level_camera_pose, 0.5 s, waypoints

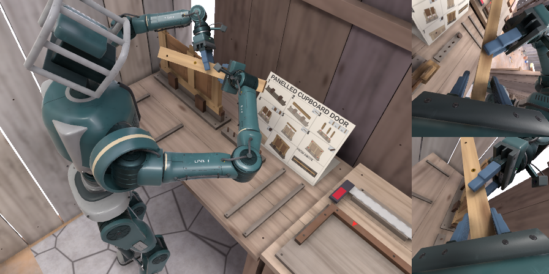R 73 806 1028, -31 46 83, 29 -79 54, 45. L 21 807 1064, 22 67 -71, -38 -62 -69, 48. Base. Camera 1170, 1 75 66, 100 -1 0
R518702507469546583529421554045 L505702516522567429462438431048 B500500500

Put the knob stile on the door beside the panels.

R518702507469546583529421554034 L505702516522567429462438431015
